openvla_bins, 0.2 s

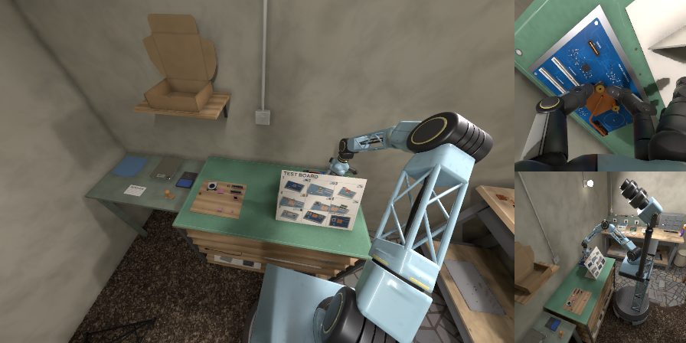R 483 53 1101, 0 67 74, -71 52 -47, 21, tips 0 -23 176, 30 125 157, 0 21 178, -30 125 157. Base. Head 15 48. Camera 1741, 0 -67 -74

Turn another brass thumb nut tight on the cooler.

128 129 129 129 110 107 19 128 130 128 128 128 128 128 126 128 128 128 128 128 128 128 128 128
